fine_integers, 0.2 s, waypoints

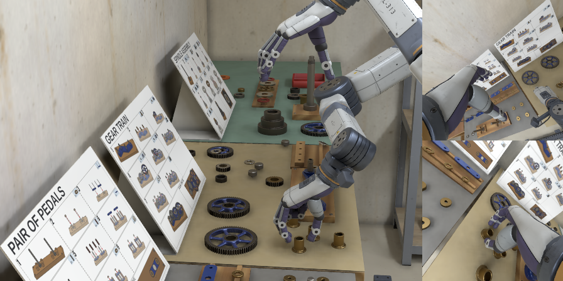R 430 235 36, 0 0 -100, 100 1 0, 33, tips 15 23 124, 24 71 125, 6 71 125, -10 40 66, -21 39 60. L 440 337 418, 0 0 -100, -100 0 0, 96, tips 15 12 123, 21 -106 124, 4 -106 125, -13 -107 122, -28 -104 102. Base. Camera 415 1590 727, 14 -93 -33, -99 -14 -2
42997,23539,3588,22128,22265,-22,3306,1495,2281,12399,2388,7083,12523,600,7091,12496,-986,3995,6611,-2140,3922,6000,44020,33712,41758,22211,-22208,3,9600,1508,1201,12308,2107,-10566,12423,401,-10619,12530,-1251,-10691,12154,-2811,-10437,10222,0,0,0

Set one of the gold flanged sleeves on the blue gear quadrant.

42992,23484,3125,22119,22266,10,3287,1502,2278,12396,2388,7027,12524,598,7096,12493,-1016,4068,6584,-2119,3922,6013,44003,33705,41735,22215,-22203,0,9600,1508,1201,12308,2107,-10566,12423,401,-10619,12530,-1251,-10691,12154,-2811,-10437,10222,-2,-20,-4
